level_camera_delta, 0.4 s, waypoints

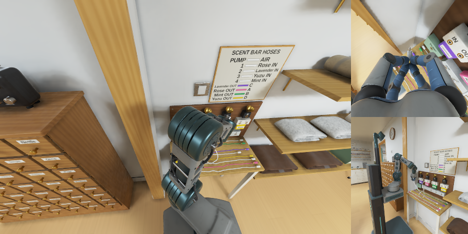R 40 580 441, -46 84 27, 87 38 31, 5, tips 0 -14 157, 16 0 157, 0 10 157, -12 0 158. Base. Camera 811, 0 66 75, 100 0 0

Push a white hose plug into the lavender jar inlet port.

R504498504498536497495t500526482i462500470m500461467r540500466 B500500500
